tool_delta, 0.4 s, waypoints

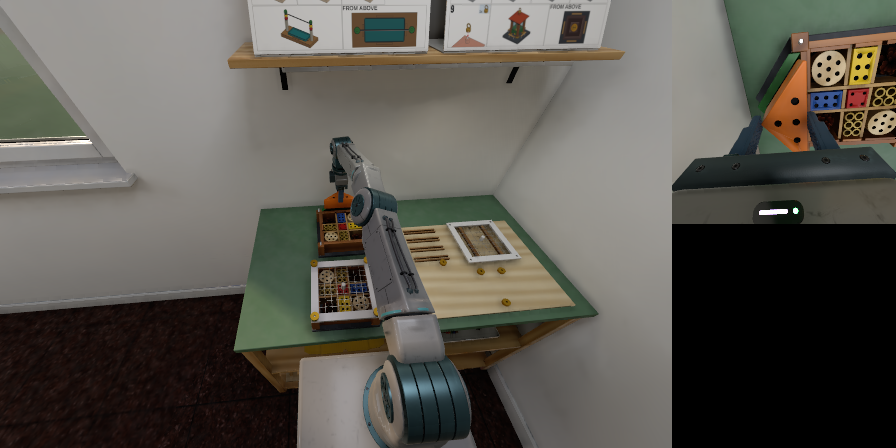R 17 636 794, -1 100 4, 8 4 -100, 58. Base. Camera 772, 0 72 70, 100 0 0

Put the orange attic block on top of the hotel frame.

R499500518500500499490 B500500500
